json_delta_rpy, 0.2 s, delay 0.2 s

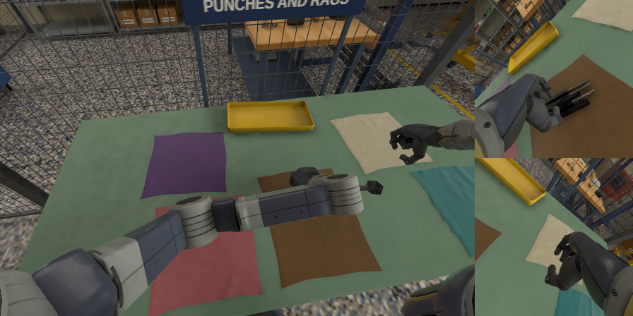R 503 -479 962, -1 1 -100, 99 11 0, 13, tips 17 27 107, 17 67 107, 7 43 74, -10 41 66, -22 39 59. L 417 -209 882, 0 0 -100, -100 -8 0, 10, tips 18 -29 107, 18 -65 108, 6 -44 74, -10 -40 66, -21 -39 59. Base. Head 0 52. Camera 108 -3 1453, 61 0 -79, 0 -100 0

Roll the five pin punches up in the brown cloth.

{"right": {"position": {"x": -0.1, "y": -0.4, "z": -0.1}}, "left": {"position": {"x": 8.7, "y": 33.2, "z": 15.5}, "rotation": {"roll": 0.0, "pitch": -0.1, "yaw": -1.9}}}
